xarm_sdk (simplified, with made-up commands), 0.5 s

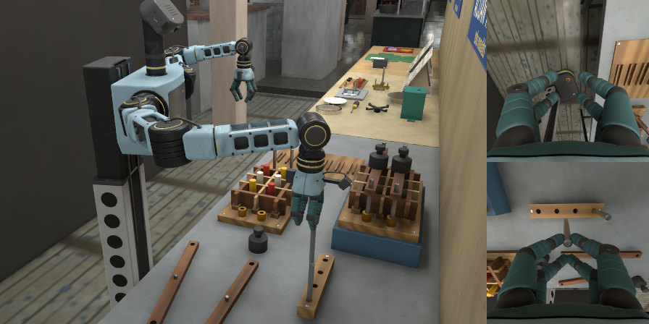R 532 -446 180, 0 0 -100, -28 -96 0, 5, tips 19 -11 130, 19 10 131, -19 4 130, -19 -6 130. L 272 497 217, 0 0 -100, 94 -35 0, 28, tips 18 22 131, 19 -22 131, -19 -22 131, -19 21 131. Base. Camera 488 -1312 693, -11 91 -39, 99 12 0
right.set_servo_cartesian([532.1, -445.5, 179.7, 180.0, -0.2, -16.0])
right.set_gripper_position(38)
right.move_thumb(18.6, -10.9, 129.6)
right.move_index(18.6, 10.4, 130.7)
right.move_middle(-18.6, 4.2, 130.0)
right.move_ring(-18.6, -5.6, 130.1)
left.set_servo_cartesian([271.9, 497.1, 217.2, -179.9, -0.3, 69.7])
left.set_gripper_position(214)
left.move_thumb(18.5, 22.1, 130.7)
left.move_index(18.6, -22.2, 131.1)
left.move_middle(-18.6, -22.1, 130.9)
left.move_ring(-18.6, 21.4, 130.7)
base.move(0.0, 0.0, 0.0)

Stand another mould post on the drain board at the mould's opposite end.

right.set_servo_cartesian([466.6, -318.5, 206.7, 179.3, 0.1, -16.0])
right.set_gripper_position(1)
right.move_thumb(18.6, 10.8, 117.9)
right.move_index(18.6, -23.6, 107.7)
right.move_middle(-18.6, -27.6, 106.2)
right.move_ring(-18.6, 25.4, 107.2)
left.set_servo_cartesian([271.9, 497.3, 217.2, -179.9, -0.2, 69.7])
left.move_thumb(18.5, 22.5, 130.7)
left.move_index(18.6, -21.9, 131.0)
left.move_middle(-18.6, -21.9, 130.8)
left.move_ring(-18.6, 21.6, 130.9)
